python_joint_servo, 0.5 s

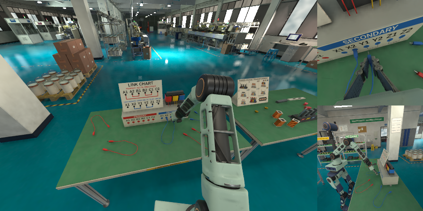R joints 2 50 7 97 45 4 -59, 681 72 66, 49 15 -86, 28 -96 -1, 12. Torso joints 403. Base. Camera 6 143 752, 79 7 -61, 9 -100 0
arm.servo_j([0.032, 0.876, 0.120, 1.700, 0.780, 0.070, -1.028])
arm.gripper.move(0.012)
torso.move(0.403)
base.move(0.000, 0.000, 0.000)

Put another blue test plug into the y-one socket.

arm.servo_j([-0.008, 0.899, 0.080, 1.641, 0.778, 0.104, -1.008])
arm.gripper.move(0.000)
